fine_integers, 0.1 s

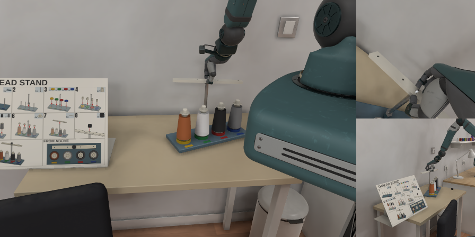R 504 -324 1003, 10 6 -99, 68 -73 2, 9, tips 17 31 106, 18 64 108, 6 45 65. Base. Camera 22 497 1309, 54 -72 -44, -79 -61 3
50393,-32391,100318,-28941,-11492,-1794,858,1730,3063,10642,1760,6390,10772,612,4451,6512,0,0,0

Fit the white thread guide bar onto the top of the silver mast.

50394,-32389,100214,-28909,-11477,-1757,864,1729,2961,10689,1760,6444,10772,614,4450,6523,-2,0,-5
